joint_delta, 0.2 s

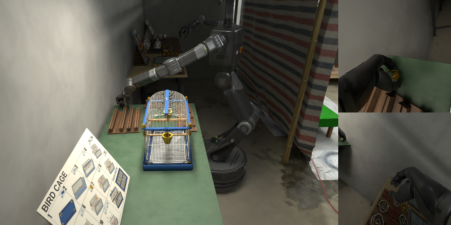R joints 82 75 -66 105 104 -50 -13, 491 -290 375, 26 22 -94, 72 60 35, 17, tips 15 31 124, 24 63 125, 7 63 125, -10 41 65, -21 39 60. L joints 57 56 -78 37 124 -38 -54, 531 561 16, 0 0 -100, -98 22 0, 33, tips 15 -23 125, 23 -71 125, 6 -71 125, -10 -40 66, -22 -39 60. Torso joints 380. Base. Camera -544 1788 752, 45 -78 -44, -87 -49 -2

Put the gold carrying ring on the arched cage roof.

R500500500500500500500501t500500500r500500500l500500500 L500500500500500500500492t500495500i500504500m500505500r500500499l500500500 B500500500
